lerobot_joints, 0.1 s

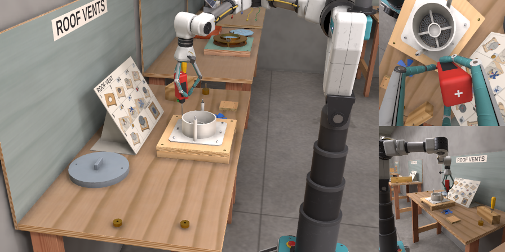R joints 97 38 -106 105 89 -76 61, 595 -151 181, 5 -1 -100, 99 9 5, 43, tips 0 -24 196, 28 -17 191, -7 26 194. Torso joints 471. Base. Camera 203 1503 850, 19 -88 -43, -98 -22 0
{"j1.pos": 96.9, "j2.pos": 38.4, "j3.pos": -106.5, "j4.pos": 104.5, "j5.pos": 88.8, "j6.pos": -76.4, "j7.pos": 60.8, "grip.pos": 25, "thumb_x.pos": 0.0, "thumb_y.pos": -23.9, "thumb_z.pos": 196.4, "index_x.pos": 28.2, "index_y.pos": -16.7, "index_z.pos": 191.1, "middle_x.pos": -6.6, "middle_y.pos": 26.2, "middle_z.pos": 194.2, "t1.pos": 471.3, "forward.pos": 0.0, "left.pos": 0.0, "turn_left.pos": 0.0}

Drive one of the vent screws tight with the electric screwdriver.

{"j1.pos": 96.7, "j2.pos": 38.8, "j3.pos": -106.4, "j4.pos": 104.8, "j5.pos": 88.4, "j6.pos": -76.1, "j7.pos": 58.3, "grip.pos": 31, "thumb_x.pos": 0.0, "thumb_y.pos": -34.0, "thumb_z.pos": 199.3, "index_x.pos": 32.2, "index_y.pos": 16.0, "index_z.pos": 199.8, "middle_x.pos": -24.2, "middle_y.pos": 19.0, "middle_z.pos": 199.3, "t1.pos": 471.2, "forward.pos": 0.0, "left.pos": 0.1, "turn_left.pos": 0.0}
